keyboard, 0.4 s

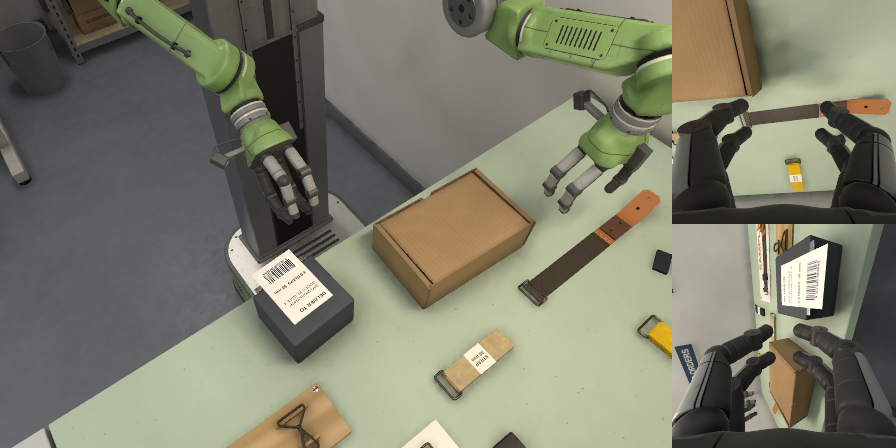R -66 641 490, 47 50 -73, -33 86 38, 22, tips 18 -19 147, 18 18 146, -18 18 146, -18 -19 146. L 389 636 524, -6 100 3, 90 4 44, 80, tips 18 48 147, 18 -48 147, -18 -48 147, -18 48 147. Base. Camera 785, -1 81 58, 100 1 0

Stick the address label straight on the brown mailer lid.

R> a8 r1 s2 L> a7 r3 B -46 -69 -0.1
